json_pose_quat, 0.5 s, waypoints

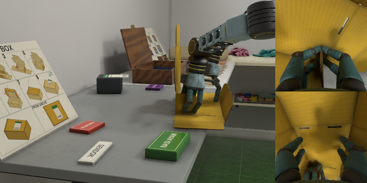R 550 -76 837, 20 21 -96, -98 -2 -21, 93, tips 18 -54 131, 19 55 131, -19 54 131, -19 -54 131. L 575 93 818, 15 6 -99, -45 89 -1, 0, tips 18 7 127, 19 -6 127, -19 -3 126, -19 10 127. Base. Camera 372 1392 1139, 28 -94 -19, -96 -29 -1
{"right": {"position": [0.550, -0.076, 0.837], "rotation": [0.146, -0.713, 0.686, 0.002], "gripper": 0.093, "thumb": [0.018, -0.054, 0.131], "index": [0.019, 0.055, 0.131], "middle": [-0.019, 0.054, 0.131], "ring": [-0.019, -0.054, 0.131]}, "left": {"position": [0.575, 0.093, 0.818], "rotation": [0.082, -0.230, 0.970, 0.013], "gripper": 0.000, "thumb": [0.018, 0.007, 0.127], "index": [0.019, -0.006, 0.127], "middle": [-0.019, -0.003, 0.126], "ring": [-0.019, 0.010, 0.127]}, "base": [0.000, 0.000, 0.000]}

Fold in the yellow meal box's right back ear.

{"right": {"position": [0.535, -0.144, 0.837], "rotation": [0.139, -0.712, 0.687, 0.048], "gripper": 0.085, "thumb": [0.018, -0.051, 0.132], "index": [0.019, 0.051, 0.132], "middle": [-0.019, 0.050, 0.132], "ring": [-0.019, -0.050, 0.131]}, "left": {"position": [0.574, 0.093, 0.808], "rotation": [0.077, -0.227, 0.971, 0.013], "thumb": [0.018, -0.005, 0.121], "index": [0.019, 0.015, 0.114], "middle": [-0.019, 0.015, 0.114], "ring": [-0.019, -0.012, 0.115]}}
